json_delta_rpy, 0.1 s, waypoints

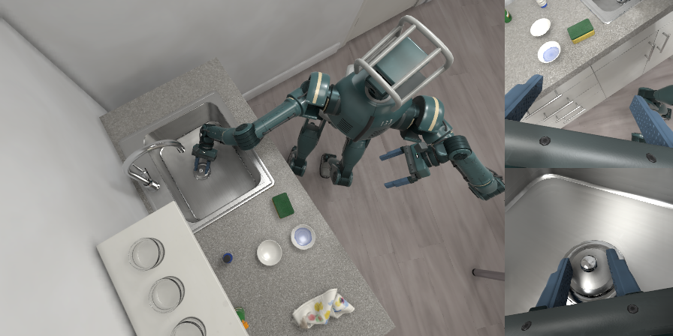R 382 -640 763, 78 -6 -62, -7 -100 1, 44. L 311 75 1164, 34 -65 -68, -92 -7 -39, 110. Camera 641 -335 2082, -24 -5 -97, -23 97 1

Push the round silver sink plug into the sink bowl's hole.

{"right": {"position": {"x": 0.2, "y": 0.2, "z": 0.8}, "rotation": {"roll": -0.2, "pitch": 0.5, "yaw": 0.0}}, "left": {"position": {"x": 0.1, "y": 0.3, "z": -0.4}}}
